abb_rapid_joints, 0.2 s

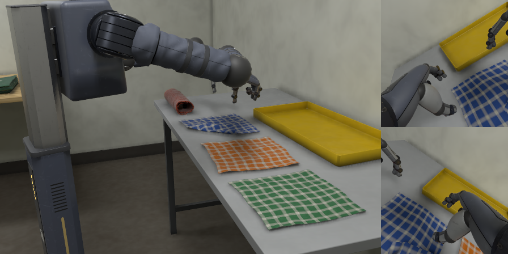R joints 68 17 -79 81 36 -67 78, 646 8 129, 4 22 -98, 100 -9 2, 73, tips 15 3 124, 24 91 126, 6 91 125, -10 40 66, -21 39 60. L joints 53 34 -45 73 60 -60 11, 681 197 129, -4 -22 -98, -96 28 -2, 73, tips 15 -3 125, 24 -91 125, 6 -91 126, -10 -40 66, -21 -39 59. Torso joints 732. Base. Camera -297 -1213 530, 47 82 -32, 86 -50 -4
T_ROB_R: MoveAbsJ [68.3,17.1,-79.1,81.1,36.1,-66.8,77.7], vmax, fine, tool0;
T_ROB_R: g_MoveTo 72.8;
T_ROB_R: Set_thumb [14.7,3.2,124.2];
T_ROB_R: Set_index [23.5,91.0,125.7];
T_ROB_R: Set_middle [6.2,91.1,125.3];
T_ROB_R: Set_ring [-9.5,40.5,65.7];
T_ROB_R: Set_little [-21.5,38.9,59.7];
T_ROB_L: MoveAbsJ [53.1,33.5,-45.4,73.1,60.0,-59.8,11.3], vmax, fine, tool0;
T_ROB_L: g_MoveTo 72.8;
T_ROB_L: Set_thumb [15.2,-3.0,124.5];
T_ROB_L: Set_index [23.6,-90.8,125.3];
T_ROB_L: Set_middle [6.1,-90.8,125.6];
T_ROB_L: Set_ring [-10.1,-40.0,66.1];
T_ROB_L: Set_little [-21.3,-39.1,59.5];
Set_torso [731.5];
Set_base [0.0,0.0,0.0];

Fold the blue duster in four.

T_ROB_R: MoveAbsJ [68.3,16.8,-79.2,80.8,36.0,-66.9,77.8], vmax, fine, tool0;
T_ROB_R: g_MoveTo 72.4;
T_ROB_R: Set_thumb [15.1,3.4,124.2];
T_ROB_R: Set_index [23.6,91.5,125.8];
T_ROB_R: Set_middle [6.2,91.0,125.3];
T_ROB_R: Set_ring [-9.5,40.6,65.3];
T_ROB_R: Set_little [-21.2,38.9,59.1];
T_ROB_L: MoveAbsJ [53.0,33.6,-45.3,72.9,60.3,-59.7,10.9], vmax, fine, tool0;
T_ROB_L: Set_thumb [15.4,-3.0,124.5];
T_ROB_L: Set_index [23.7,-91.3,125.8];
T_ROB_L: Set_ring [-10.2,-39.9,66.1];
T_ROB_L: Set_little [-21.0,-39.0,59.5];
Set_base [0.0,0.0,-2.5];
